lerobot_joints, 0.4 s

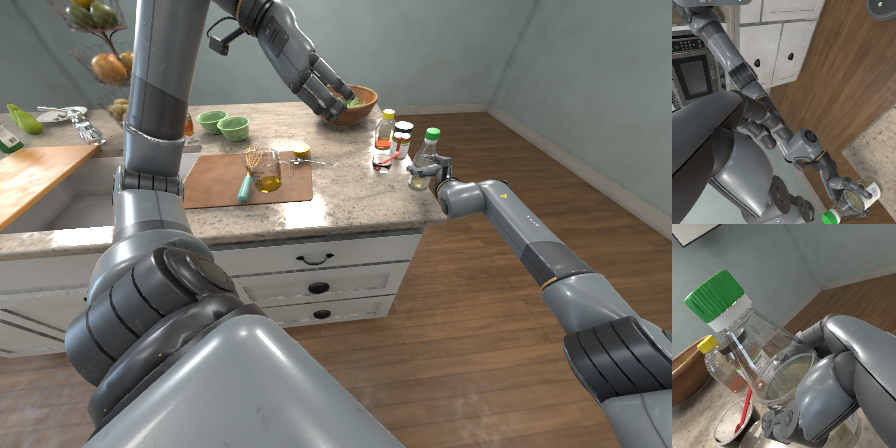R joints 70 8 -54 42 -138 11 -83, 739 234 94, 23 93 -30, 97 -23 4, 39, tips 16 17 122, 26 71 124, 6 74 124, -16 80 121. L joints 20 75 37 112 126 -102 -97, 455 345 335, 76 -24 -61, 48 83 27, 68, tips 17 -5 124, 27 -89 125, 6 -89 124, -16 -89 121. Torso joints 634. Camera 113 51 476, 53 43 -73, 63 -78 0
{"right_j1.pos": 70.4, "right_j2.pos": 8.4, "right_j3.pos": -53.9, "right_j4.pos": 42.1, "right_j5.pos": -137.9, "right_j6.pos": 10.6, "right_j7.pos": -83.5, "right_grip.pos": 41, "right_thumb_x.pos": 15.5, "right_thumb_y.pos": 16.9, "right_thumb_z.pos": 122.3, "right_index_x.pos": 25.7, "right_index_y.pos": 70.6, "right_index_z.pos": 123.5, "right_middle_x.pos": 5.6, "right_middle_y.pos": 74.4, "right_middle_z.pos": 124.2, "right_ring_x.pos": -15.5, "right_ring_y.pos": 79.7, "right_ring_z.pos": 120.7, "left_j1.pos": 19.6, "left_j2.pos": 74.8, "left_j3.pos": 37.0, "left_j4.pos": 112.4, "left_j5.pos": 125.7, "left_j6.pos": -101.8, "left_j7.pos": -97.2, "left_grip.pos": 70, "left_thumb_x.pos": 16.9, "left_thumb_y.pos": -4.7, "left_thumb_z.pos": 123.9, "left_index_x.pos": 27.4, "left_index_y.pos": -88.6, "left_index_z.pos": 124.9, "left_middle_x.pos": 5.6, "left_middle_y.pos": -89.0, "left_middle_z.pos": 124.3, "left_ring_x.pos": -16.4, "left_ring_y.pos": -89.1, "left_ring_z.pos": 121.0, "t1.pos": 634.4}

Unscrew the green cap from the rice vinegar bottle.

{"right_j1.pos": 74.3, "right_j2.pos": 12.9, "right_j3.pos": -64.7, "right_j4.pos": 46.7, "right_j5.pos": -131.5, "right_j6.pos": 2.6, "right_j7.pos": -85.9, "right_grip.pos": 25, "right_thumb_x.pos": 20.4, "right_thumb_y.pos": 46.7, "right_thumb_z.pos": 115.4, "right_index_x.pos": 23.8, "right_index_y.pos": 52.3, "right_index_z.pos": 118.9, "right_middle_x.pos": 5.6, "right_middle_y.pos": 64.1, "right_middle_z.pos": 121.5, "right_ring_x.pos": -15.5, "right_ring_y.pos": 73.5, "right_ring_z.pos": 119.9, "left_j1.pos": 48.4, "left_j2.pos": 86.6, "left_j3.pos": -0.2, "left_j4.pos": 108.7, "left_j5.pos": 124.2, "left_j6.pos": -106.8, "left_j7.pos": -112.9, "left_grip.pos": 70, "left_thumb_x.pos": 17.0, "left_thumb_y.pos": -4.5, "left_thumb_z.pos": 123.8, "left_index_x.pos": 27.4, "left_index_y.pos": -88.2, "left_index_z.pos": 124.8, "left_middle_x.pos": 5.6, "left_middle_y.pos": -88.9, "left_middle_z.pos": 124.5, "left_ring_x.pos": -16.8, "left_ring_y.pos": -88.9, "left_ring_z.pos": 121.0, "t1.pos": 634.7}
